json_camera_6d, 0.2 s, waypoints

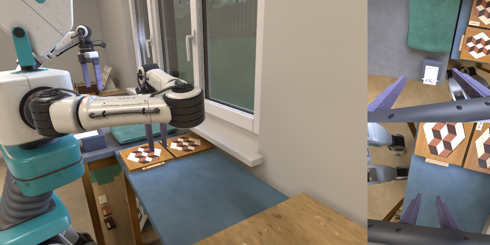R -93 84 859, 6 94 33, 85 -22 48, 40. L -459 -187 1209, 6 94 33, 69 19 -69, 128. Base. Camera 505, -6 -94 -33
{"right": {"position": [-0.093, 0.084, 0.859], "rotation": [-0.523, -0.247, 0.815, 0.850, -0.222, 0.478], "gripper": 0.040}, "left": {"position": [-0.459, -0.187, 1.209], "rotation": [0.718, -0.271, 0.641, 0.693, 0.193, -0.695], "gripper": 0.128}, "base": [0.000, 0.000, 0.000]}

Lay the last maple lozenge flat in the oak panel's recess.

{"done": true}
